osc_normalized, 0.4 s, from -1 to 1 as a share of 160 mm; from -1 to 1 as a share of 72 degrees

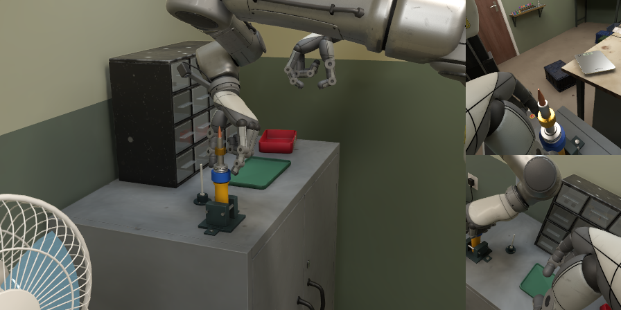R 496 -93 1136, -9 23 -97, 93 37 0, 15, tips 16 28 122, 17 73 124, 6 47 80, -11 44 71. L 551 162 1022, 6 38 -92, 99 -17 -1, 30, tips 13 -19 134, 16 -83 135, 7 -47 80, -11 -43 72. Base. Camera -66 1000 1364, 55 -78 -30, -82 -57 -2

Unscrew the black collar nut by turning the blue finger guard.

[0.004, 0.002, -0.001, 0.000, 0.000, 0.000, 0.71, 0.000, 0.000, 0.000, 0.000, 0.000, 0.000, 0.000, 0.000, 0.000, 0.000, 0.000, 0.000, 0.001, 0.042, -0.075, 0.001, -0.006, -0.518, 0.42, 0.000, 0.000, 0.000, 0.000, 0.000, 0.000, 0.000, 0.000, 0.000, 0.000, 0.000, 0.000, 0.000, 0.000, 0.000]
